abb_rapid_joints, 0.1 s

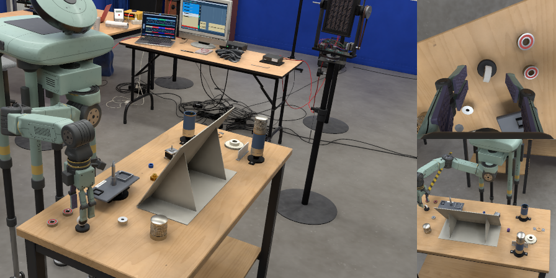R joints 82 103 -80 80 -78 102 -81, 662 -371 935, -1 0 -100, -99 14 1, 62. Torso joints 594. Base. Camera 1653 -1153 1752, -52 74 -41, 79 60 8
MoveAbsJ [81.6,103.3,-80.2,79.9,-78.4,102.1,-81.5], vmax, fine, tool0;
g_MoveTo 61.6;
Set_torso [593.7];
Set_base [0.0,0.0,0.0];

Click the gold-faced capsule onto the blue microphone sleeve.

MoveAbsJ [81.6,103.3,-80.3,80.4,-78.4,101.9,-80.1], vmax, fine, tool0;
Set_base [-0.2,0.1,0.0];
